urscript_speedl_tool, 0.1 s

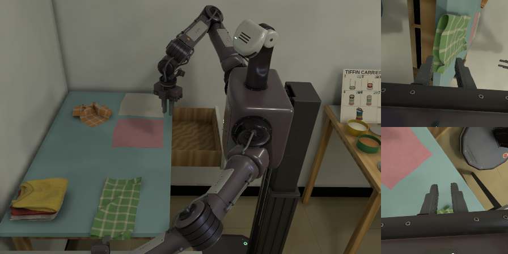R -61 777 1232, 0 100 0, 86 0 -51, 21. L -232 977 716, -2 38 93, -1 -93 38, 36. Base. Camera 1868, 2 57 82, 100 -4 0

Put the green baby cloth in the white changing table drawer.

speedl(in_tool([-0.001, 0.000, -0.004, 0.00, 0.00, 0.00]), a=5) # right
rq_move(207) # right
speedl(in_tool([0.001, -0.020, 0.081, 0.00, 0.00, 0.00]), a=5) # left
rq_move(172) # left
set_base([0.000, 0.000, 0.00])
